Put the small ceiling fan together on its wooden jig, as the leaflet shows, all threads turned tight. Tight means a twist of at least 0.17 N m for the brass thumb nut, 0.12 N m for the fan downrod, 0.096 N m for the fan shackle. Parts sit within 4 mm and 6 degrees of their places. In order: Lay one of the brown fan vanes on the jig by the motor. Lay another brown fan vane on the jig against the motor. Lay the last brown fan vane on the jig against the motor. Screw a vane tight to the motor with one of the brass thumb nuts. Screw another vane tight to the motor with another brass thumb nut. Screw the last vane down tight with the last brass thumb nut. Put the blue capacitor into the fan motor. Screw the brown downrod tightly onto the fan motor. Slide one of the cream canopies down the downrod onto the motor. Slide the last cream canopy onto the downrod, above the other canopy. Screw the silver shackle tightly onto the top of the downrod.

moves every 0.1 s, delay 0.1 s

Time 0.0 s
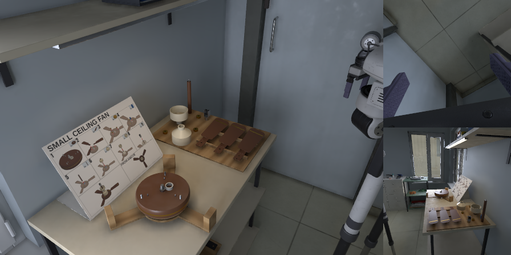C533 R675647533500600500416500446110e741617478

hold
R500501500
Re501498500
Re502496499
Re502493498
Re502493498
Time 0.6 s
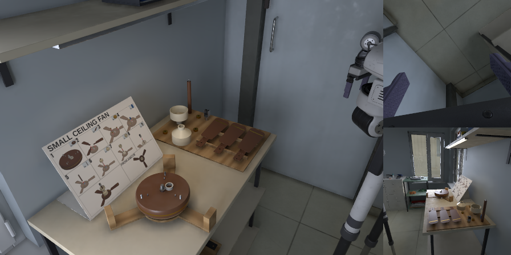C533 R675647533500600500416500446110e741616478

Re502492499
Re502493499
R501500500e501494499
Re501496498
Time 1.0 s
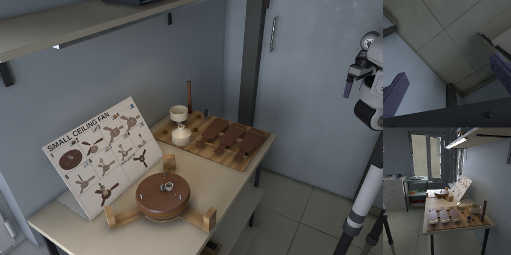C533 R675647533500600500416500446110e742612478

hold
hold
hold
hold
Re500505503
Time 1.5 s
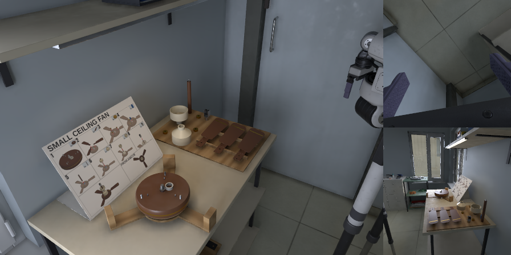C533 R675647533500600500416500446110e742612477

Re500516508
Re499524512
Re499524511
hold
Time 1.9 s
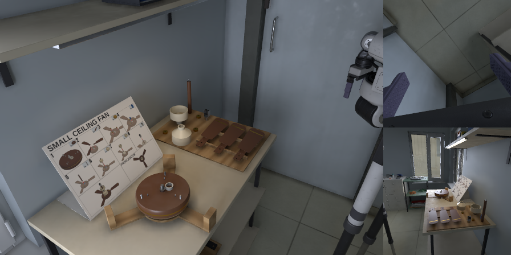C533 R675647533500600500416500446110e742620481

hold
hold
B502503504
B508509513
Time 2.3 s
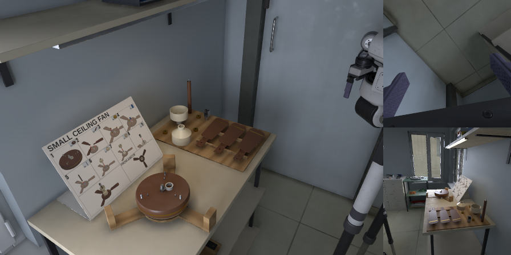C533 R675647533500600500416500446110e742620481

B514517525
B521525537
B526532546
B530537553
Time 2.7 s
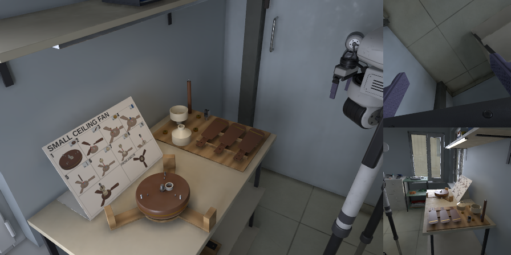C533 R655647533499600500421500439110e729620486

B532540558
B533542560
B532541560
B530539556
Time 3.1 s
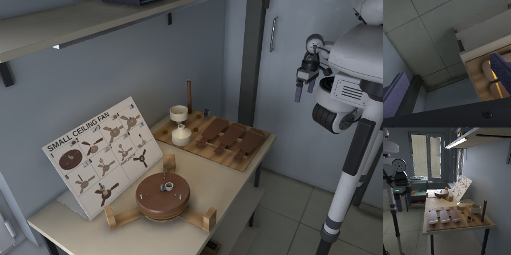C533 R613647527500600500432500426110e695620493

B527535550
B523529542
B518521532
B512513521
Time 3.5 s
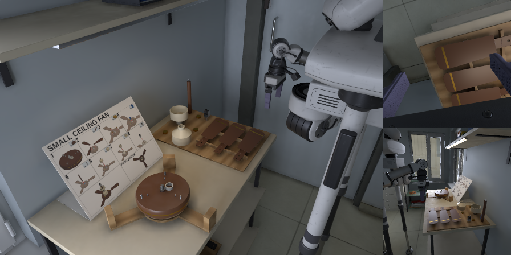C533 R579647516500600500443500418110e664620495

hold
hold
hold
R498504498500506500497e502488496 B501501501
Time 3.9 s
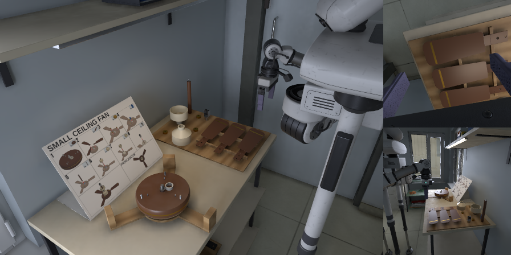C533 R574647515500600500445500416110e656620495

R494508496500514500490e505475491
R492513494500522500500e503468490
R490516493500527500486e501469493
R489519493500531500500e496478499
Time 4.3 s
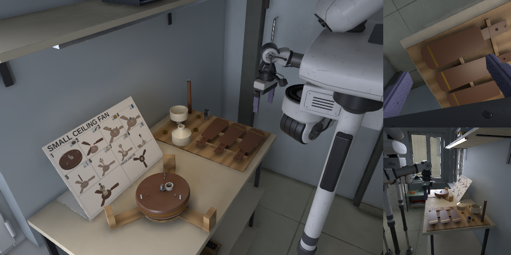C533 R571651512500600500427500431094e657612492

R487520492500533500495e495486503
R487521491500533501500
R487521491500533501496
R486522490500533500500
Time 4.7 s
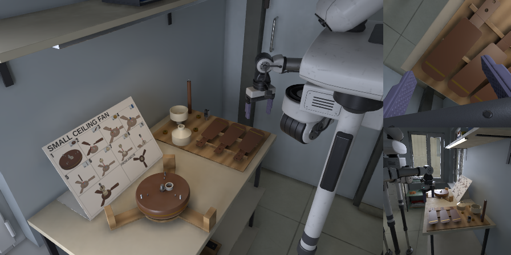C533 R566660509500600500404500472085e654604493

R485524490500534500497
R485526490501534500500
R486529491501533500500
R488535493500531500500
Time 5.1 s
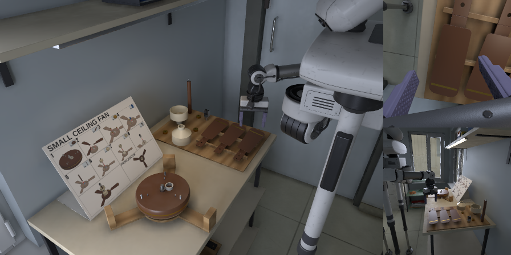C533 R559670505500600500402500520081e649602498

R492540495500528501500
R496534497500520501500
R498524498500512500500
R499512500501506500500
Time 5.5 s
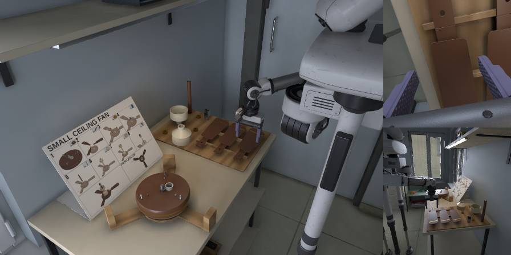C533 R556685503500600499415500553081e644606504

R500504501
R501500500500500500500
hold
R500501501
R500507504500499500500
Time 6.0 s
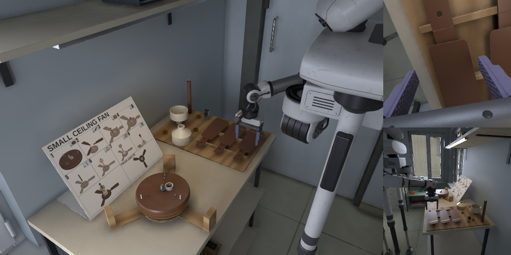C533 R556687503500600500417500555081e644607505

R501514507
R502521508500499500500
R502525506500499500500
R501522504
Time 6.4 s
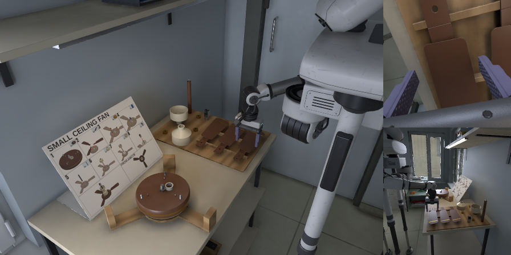C533 R556692505500600500416500554081e644610506

R500516501
R500508500
hold
R500500500
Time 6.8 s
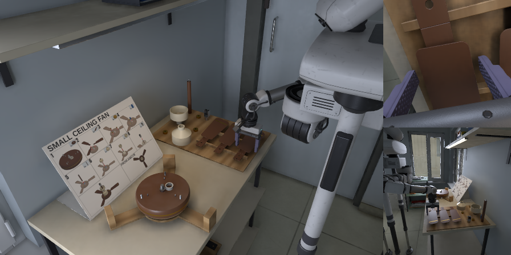C533 R557699506500600500416500554081e643614507

hold
R500500500500500500460
R500500500500500500460
R500500500500500500460
R500500500500500500460
R500500500500500500460
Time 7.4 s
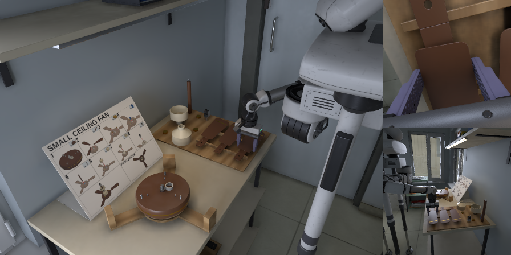C533 R557700506500600500416500554064e643614507

R500500500500500500490
R500500500500500500490
R500500500500500500490
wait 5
R500489500
R498477498500501500500
R488468492500506500500
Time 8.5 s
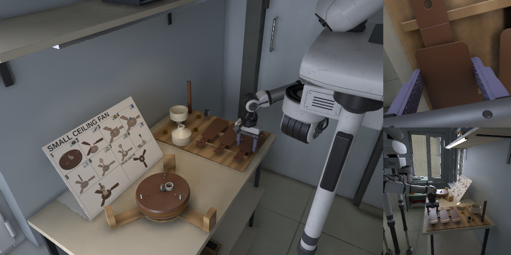C533 R557698506500600500416500554064e643613507

R475467483500513500500
R461475474500520500500
R452484468500525500500e443499534
R448489464500527500500
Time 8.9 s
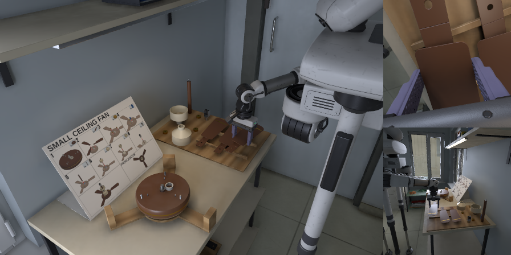C533 R547686500500600500427500568064e634607513

R449490463500528501500
R452490460500529501500
R455489456500529501500
R460489452500529501500
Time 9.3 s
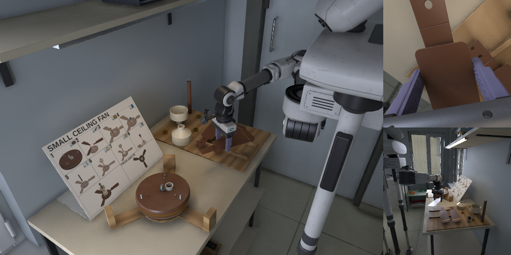C533 R526681485500600500459500591064e605606526

R465488449500529501500
R471489445500529501500
R476489442500529501500
R480489441500528501500
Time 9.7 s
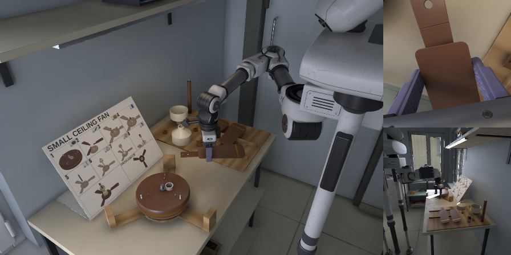C533 R510677465500600500500500600064e574601526

R483489441499527500500e437490475
R485492444499526500500
R487498450499524500500
R492508467500518501500
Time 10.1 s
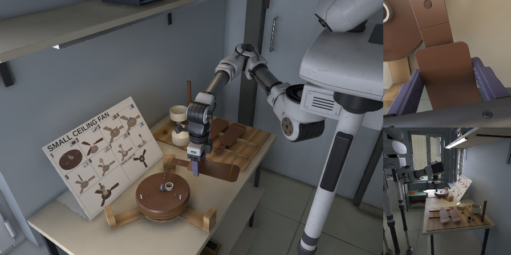C533 R501673438500600500542500591064e541595514

R496515485500511501500
R498511496499505500500
R500504499499502500500
hold
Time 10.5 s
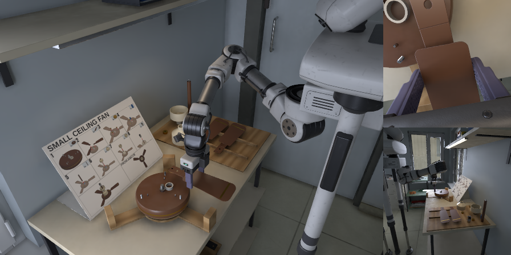C533 R499677432500600500555500584064e536596511

hold
hold
R502501490
R504502477
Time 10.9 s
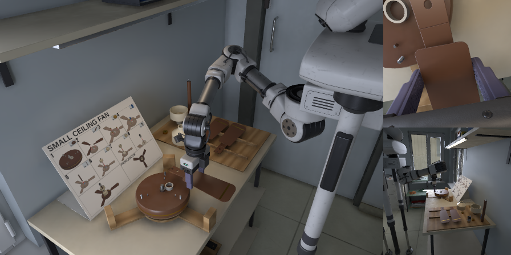C533 R500677432500600500555500583064e536596511

R506504464
R507505458500499500500
R507506460
R506507466
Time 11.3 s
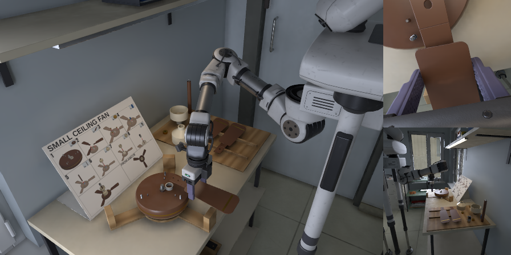C533 R501679419500600500555500584064e525596502

R504511480
R502515493
R500516500
R500514501
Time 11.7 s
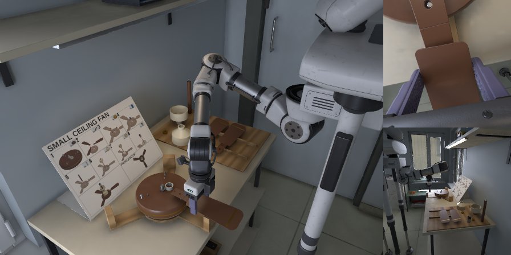C533 R503684409500600500555500584064e516598494

R500508500
hold
hold
hold
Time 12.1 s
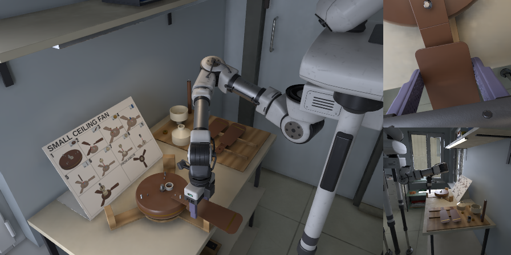C533 R503688409500600500555500584064e516600494

R500501500500500500512
hold
hold
hold
hold
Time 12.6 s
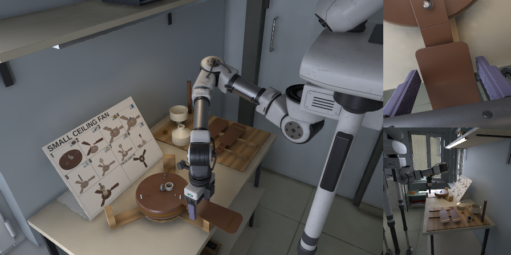C533 R503688409500600500555500584076e516601494

hold
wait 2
R500488500
R501476503500499500500
R504469514500494500500e518488516
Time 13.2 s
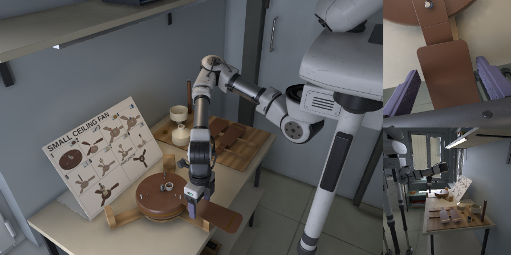C533 R503685409500600500554500584076e516600494

R508470529500488500500
R511481545500481500500
R514494557501476499503
R516500562501474499500
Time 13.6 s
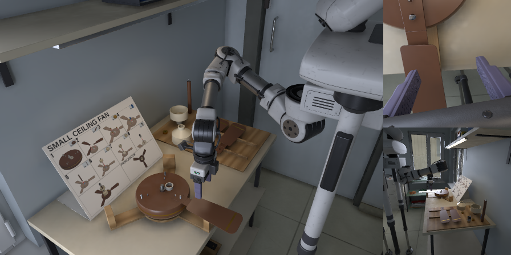C533 R507675423499600500536501593076e529595505

R516501562500474499500
R516501562500474499500
R516501562501473500500
R517501562501474500500
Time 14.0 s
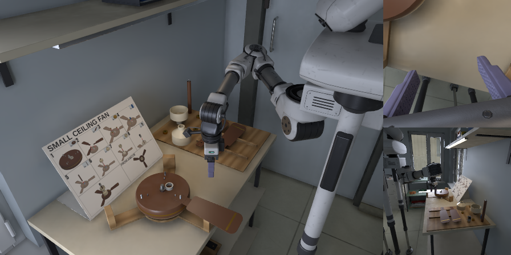C533 R514675449500600499499501600079e558599522

R517501563501474499500e576514513
R516501563500475499500
R516501562500475500500
R516501562500475500500
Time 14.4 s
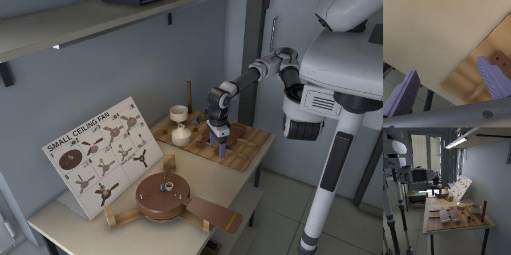C533 R522675475500600499463501593079e591604527

R517501562501475499500
R517502562501476499500
R516504559501476500500
R513516550500477500500
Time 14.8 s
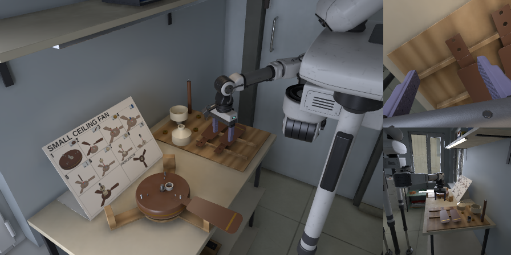C533 R530676500500600500433500574079e615609523

R510527538500480500500
R505530521501486499500
R502524508501492500500
R500513501
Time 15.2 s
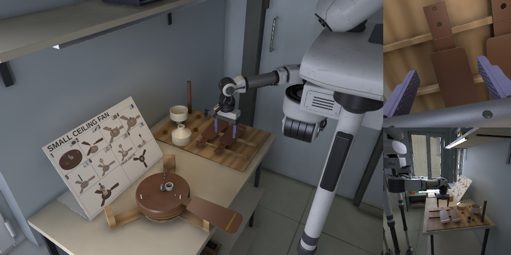C533 R533686514500600500417500556079e623615521

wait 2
R499500500
R500501501
R503505506
R506511511
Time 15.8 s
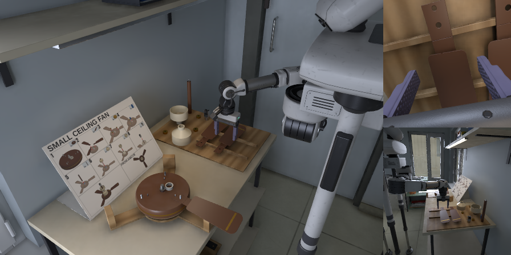C533 R534689514500600500416500554079e623617520

R507518513
R507523512
R505521508
R502516503
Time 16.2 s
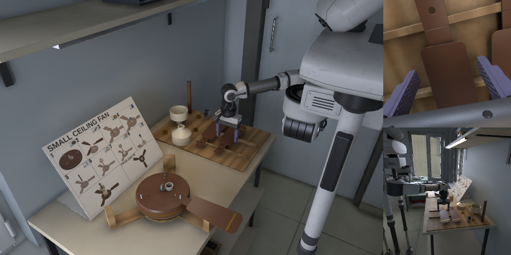C533 R536695519500600500416500554079e625620520

R501509500
hold
hold
hold
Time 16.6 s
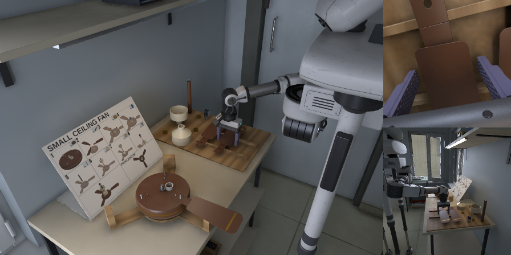C533 R537700519499600500416500554079e625622520

R500500500500500499460
R500500500500500499460e499504501
R500500500500500500460e500505500
R500500500500500500460e501502500
R500500500500500500490e500499500
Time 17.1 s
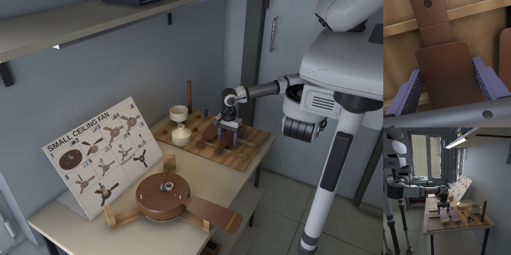C533 R537700519500600500416500554064e625623520

R500500500500500500490
R500500500500500500490
hold
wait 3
R499489500
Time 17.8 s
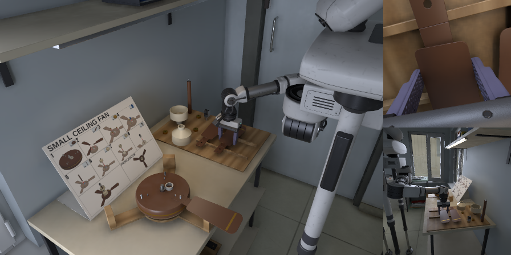C533 R537700519500600500416500554064e625623520

R498477498500499500500
R492468487500497500500
R484466473500495500500
R474473460500492500500
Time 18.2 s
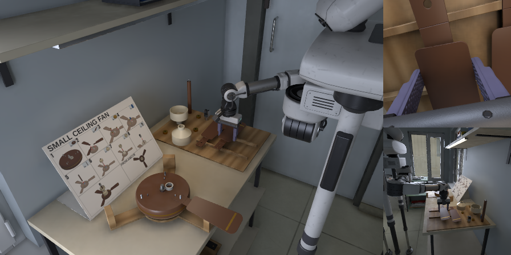C533 R535690516500600500415500552064e622617521

R468483451500490500500
R466488447500489500500
R466488447500489501500
R467488446499489501500e441498508
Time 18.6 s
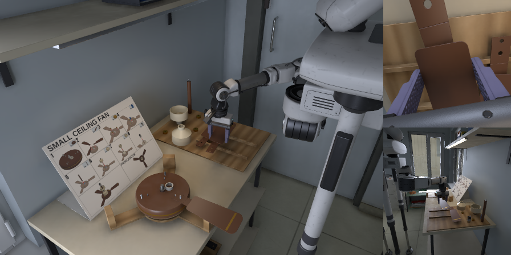C533 R523683499500600500409500541064e608614526

R467488446499490500500e437498505
R466489447500490500500e432497500
R466488447500490500500
R467488446500489500500
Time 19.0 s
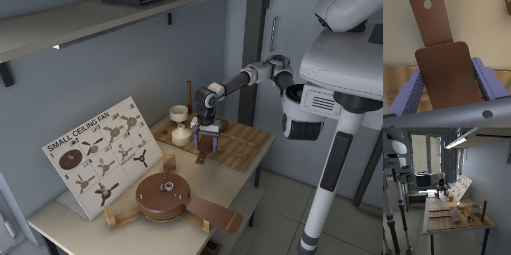C533 R508678477500600500404500527064e581612529

R467488447500490501500
R469491450499490501500
R473496456499491500500
R482507471500493500500
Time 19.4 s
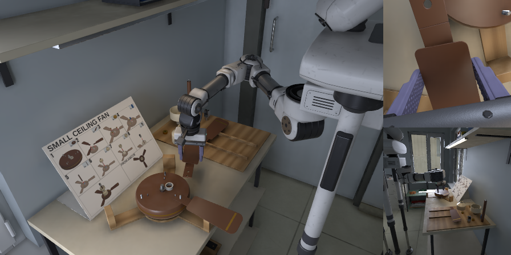C533 R494674455500600500401500512064e553609523

R491515486500496501500
R497512496
hold
R500500500
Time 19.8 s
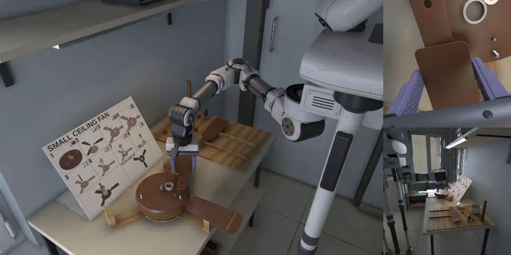C533 R489678447500600500400500505064e543611519

hold
hold
R494500508
R487501517
R480503525
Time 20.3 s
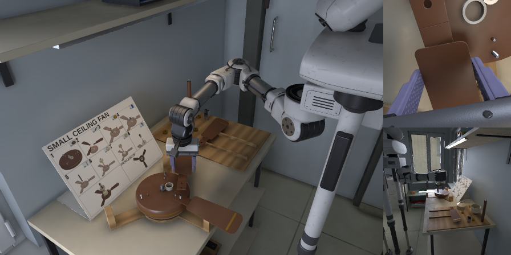C533 R488678448500600500400500505064e543612519

R475503530
R473503532
R474503532
R478505527
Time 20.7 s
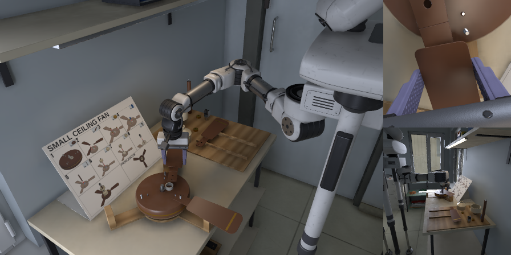C533 R478680460500600499400500505064e545613520

R483508520
R491512511
R497514504
R500514500
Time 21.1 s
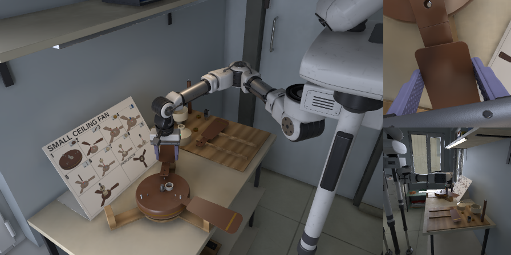C533 R471684470500600500400500505064e545616521

R500512500
R501507500
hold
R500501500
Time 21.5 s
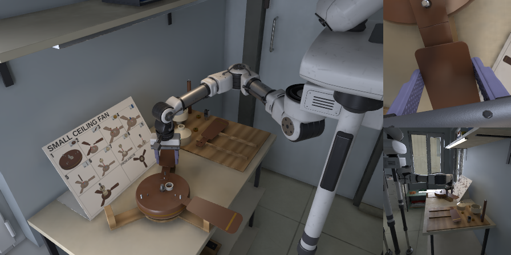C533 R471688469500600500400500505064e545618521

R500501500
R500501500500500500512
hold
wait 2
R500501500
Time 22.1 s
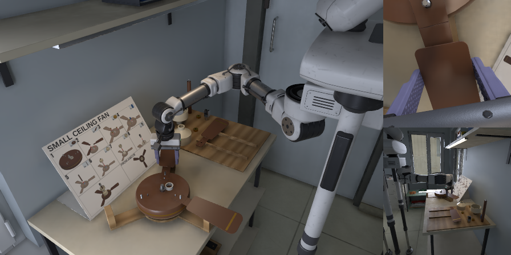C533 R472688469500600500400500505071e545618521

hold
hold
hold
R500488500
R501476502e502492500
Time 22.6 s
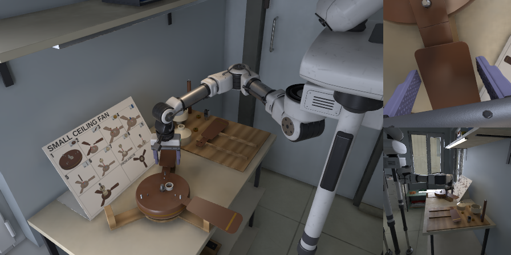C533 R472688469500600500400500505076e545618521

R509469513500503500500
R518470526500507500503
R527481540500511500500
R534493549500512499500
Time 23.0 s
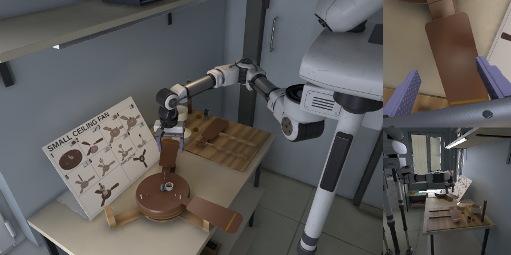C533 R477676477499600500401499512076e551613523

R537500553500513499500
R537501554500513500500
R537501553500513500500
R537501554500513499500
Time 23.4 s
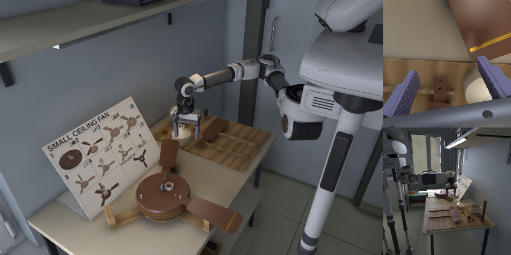C533 R493675498499600500405499530079e574611528

R537502554500513499500
R536504552500512500500
R530515544500511500500
R523527533501509500500
